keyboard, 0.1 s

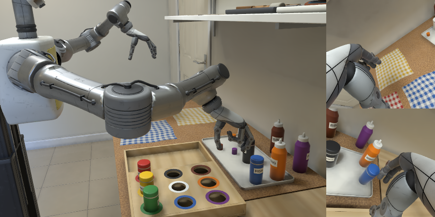R 208 421 844, -1 100 0, 97 1 -22, 60, tips 12 13 134, 25 89 135, 6 89 135, -11 44 71. L -114 195 1426, 0 100 0, -97 0 -26, 104, tips 9 10 133, 25 -112 135, 7 -113 135, -11 -113 131. Base. Camera 568, -1 32 95, 100 4 0

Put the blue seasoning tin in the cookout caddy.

R> d17 e3
